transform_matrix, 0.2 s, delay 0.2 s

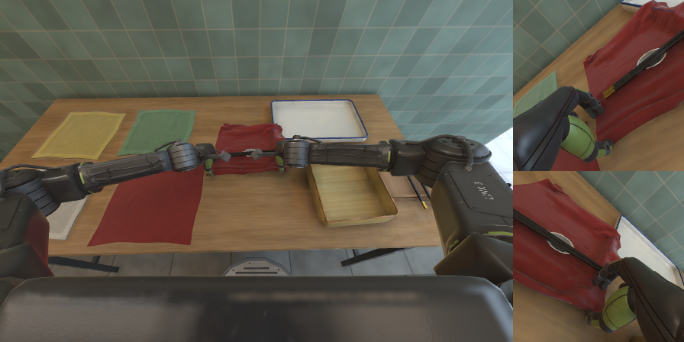R 493 -88 15, 1 -1 -100, 100 1 1, 42, tips 15 18 124, 24 75 125, 6 75 125, -10 40 66, -22 39 60. L 480 162 15, 1 -4 -100, -100 0 -1, 44, tips 15 -17 124, 24 -76 125, 6 -76 125, -10 -40 66, -21 -39 60. Base. Head 0 57. Camera 91 0 585, 54 0 -84, 0 -100 0
right matrix: -0.013 1.000 0.012 0.493 1.000 0.013 -0.009 -0.088 -0.009 0.012 -1.000 0.015; gripper: 0.042; thumb: 0.015 0.018 0.124; index: 0.024 0.075 0.125; middle: 0.006 0.075 0.125; ring: -0.010 0.040 0.066; little: -0.022 0.039 0.060
left matrix: 0.005 -1.000 0.006 0.480 -0.999 -0.005 -0.043 0.162 0.043 -0.006 -0.999 0.015; gripper: 0.044; thumb: 0.015 -0.017 0.124; index: 0.024 -0.076 0.125; middle: 0.006 -0.076 0.125; ring: -0.010 -0.040 0.066; little: -0.021 -0.039 0.060
base: 0.000 0.000 0.000
head: -0.002 0.999

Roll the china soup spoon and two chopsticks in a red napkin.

right matrix: -0.013 1.000 0.015 0.493 1.000 0.013 -0.010 -0.088 -0.010 0.015 -1.000 0.012; gripper: 0.020; thumb: 0.016 0.023 0.124; index: 0.024 0.067 0.125; middle: 0.006 0.067 0.125; little: -0.021 0.039 0.060
left matrix: 0.005 -1.000 0.002 0.479 -0.999 -0.005 -0.042 0.162 0.042 -0.002 -0.999 0.012; gripper: 0.030; thumb: 0.015 -0.023 0.124; index: 0.024 -0.067 0.125; middle: 0.006 -0.069 0.125
